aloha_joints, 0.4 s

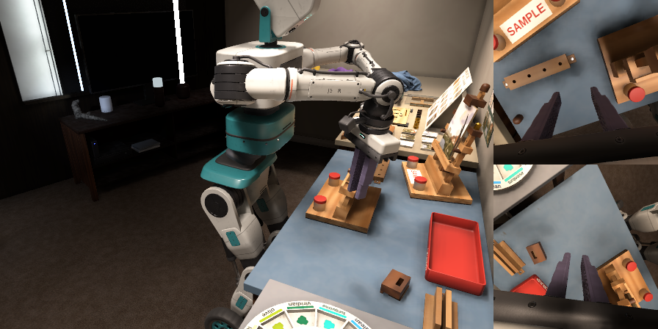R joints 120 58 -119 94 113 -89 -17, 449 -335 237, -10 9 -99, -74 66 14, 20. L joints 96 56 -102 120 89 -82 52, 387 229 137, 0 0 -100, -21 -98 0, 56. Torso joints 351. Base. Camera 557 -1128 669, -41 80 -43, 89 45 -1
[1.669, 0.978, -1.781, 2.099, 1.556, -1.431, 0.900, 0.44, 2.102, 1.014, -2.075, 1.632, 1.967, -1.559, -0.304, 0.16, 0.351, 0.000, 0.000, 0.000]

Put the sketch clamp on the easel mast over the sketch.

[1.671, 1.117, -1.785, 2.185, 1.538, -1.443, 0.850, 0.44, 2.012, 1.016, -2.057, 1.580, 1.935, -1.457, -0.449, 0.47, 0.351, 0.000, 0.000, 0.000]
